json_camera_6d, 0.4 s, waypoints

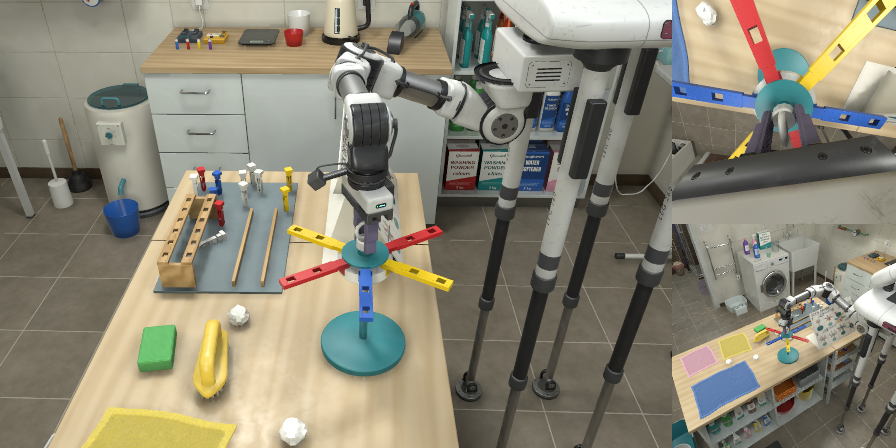R 52 29 1051, 1 82 57, -37 -52 77, 31. Base. Camera 1741, -1 -82 -57
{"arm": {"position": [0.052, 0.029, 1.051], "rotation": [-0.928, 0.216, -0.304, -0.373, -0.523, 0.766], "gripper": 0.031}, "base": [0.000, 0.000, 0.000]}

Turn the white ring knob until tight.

{"arm": {"position": [0.052, 0.029, 1.051], "rotation": [-0.843, -0.300, 0.447, 0.538, -0.481, 0.692], "gripper": 0.000}, "base": [0.000, 0.000, 0.000]}
